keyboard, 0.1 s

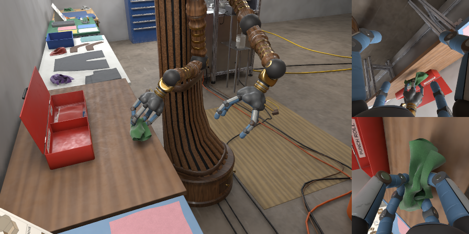R -216 667 1079, -64 72 -25, 74 49 -47, 14, tips 0 -15 178, 21 7 179, 6 18 184, -14 -4 174. L 228 608 964, -57 81 -15, 28 2 -96, 160, tips 0 89 179, 90 0 179, 0 -90 179, -90 0 179. Base. Camera 1599, -2 51 86, 100 3 0

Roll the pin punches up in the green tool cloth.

R> d2 r1 w4 q1 x14 L> x1
